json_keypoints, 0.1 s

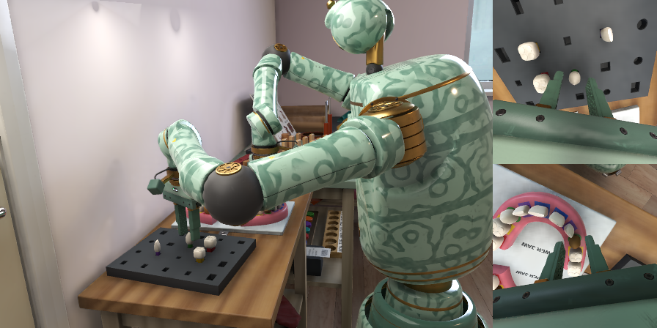R 394 24 64, 0 1 -100, -59 81 0, 32. L 537 211 58, 0 0 -100, 85 -53 0, 36. Base. Camera 191 987 432, 25 -93 -26, -97 -24 -5
{"right": {"points": [393.9, 23.2, 183.5, 409.6, 3.0, 63.5, 378.8, 44.8, 63.6]}, "left": {"points": [536.9, 210.7, 178.0, 560.5, 195.9, 57.9, 513.1, 225.5, 58.0]}, "base": [0.0, 0.0, 0.000]}

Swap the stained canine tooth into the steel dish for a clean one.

{"right": {"points": [393.6, 22.7, 171.6, 409.5, 2.5, 51.5, 378.7, 44.4, 51.7]}, "left": {"points": [536.0, 210.5, 167.4, 559.9, 195.5, 47.5, 512.3, 225.0, 47.4]}, "base": [0.0, -0.2, 0.000]}
